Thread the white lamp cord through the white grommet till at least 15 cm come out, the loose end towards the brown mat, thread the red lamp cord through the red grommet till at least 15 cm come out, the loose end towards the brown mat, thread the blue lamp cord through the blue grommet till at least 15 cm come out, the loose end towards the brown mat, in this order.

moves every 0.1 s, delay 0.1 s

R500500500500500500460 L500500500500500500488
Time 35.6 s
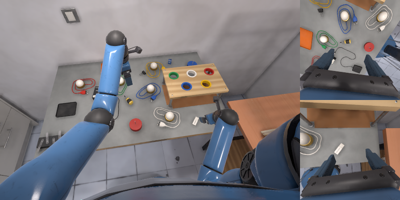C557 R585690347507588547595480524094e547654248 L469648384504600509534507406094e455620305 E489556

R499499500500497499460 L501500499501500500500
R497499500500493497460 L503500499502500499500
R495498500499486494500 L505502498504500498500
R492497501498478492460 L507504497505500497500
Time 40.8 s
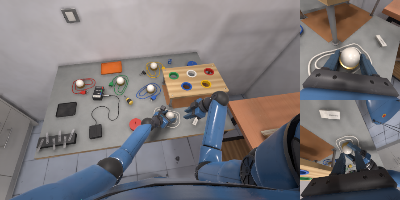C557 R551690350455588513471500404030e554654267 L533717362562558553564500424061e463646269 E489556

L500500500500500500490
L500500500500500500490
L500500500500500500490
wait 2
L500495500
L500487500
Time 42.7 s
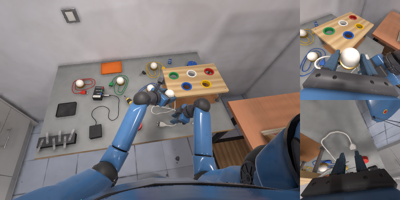C557 R531700346456589514470500404030e551654258 L528666369563558553565500424061e459647266 E489556

R494515498 L501498500
R498506499 L501498500
hold
hold
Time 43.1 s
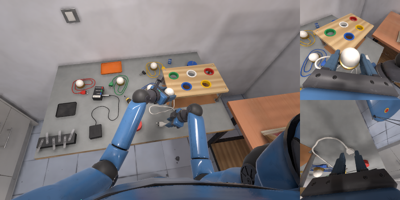C557 R527708345456589514470500404030e550654256 L527665370562558553565500424061e459647267 E489556

hold
hold
hold
R499504502500496500494
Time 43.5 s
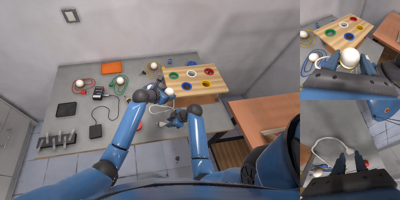C557 R527708345456589514470501404030e551654256 L527665370563558553565500424061e459647267 E489556

R498509504500491500500
R497515507500486501500
R496519508500483501500
R497517507500485500500
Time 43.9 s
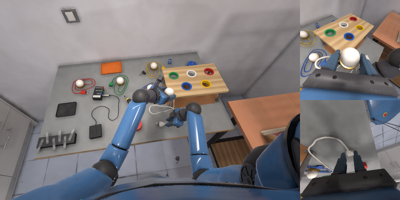C557 R526713347453588507486500401024e551654265 L527665370562558553565500424061e459647267 E489556

R498512505500489500500
R499506502500494500500
hold
hold
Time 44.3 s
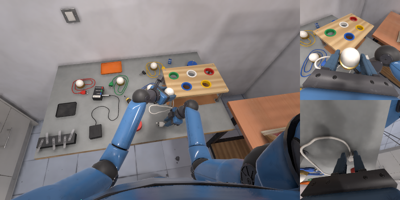C557 R525718349452588500500500400024e551653270 L527665370563558553565500424061e459647267 E489557

hold
hold
hold
R500502500
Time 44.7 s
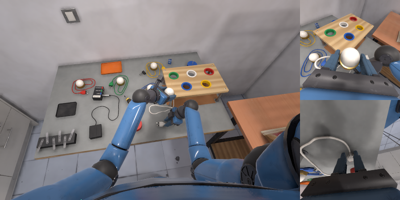C557 R525718349453588500500500400024e551653270 L527665370563558553565500424061e459647267 E489556

R500504499500500499500
R500505499
R500505499
R500505500
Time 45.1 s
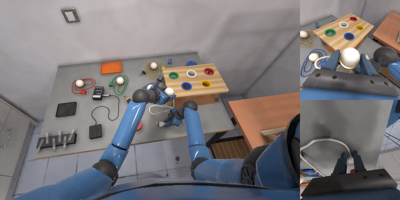C557 R525720349453588500500500400024e551653270 L527665370563558553565500424061e459647267 E489556

R500506500
R500500500
hold
hold
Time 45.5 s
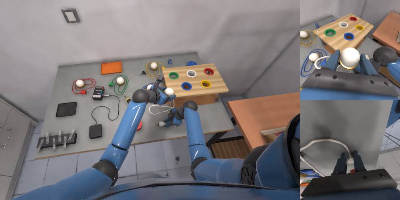C557 R525720349453588500500500400024e551653271 L527665370563558553565500424061e459647267 E489556

hold
hold
hold
R500499500500500500476
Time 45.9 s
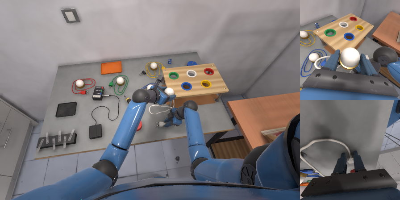C557 R525720349453588500500500400024e551653271 L527665370563558553565500424061e459647267 E489556

hold
hold
hold
hold
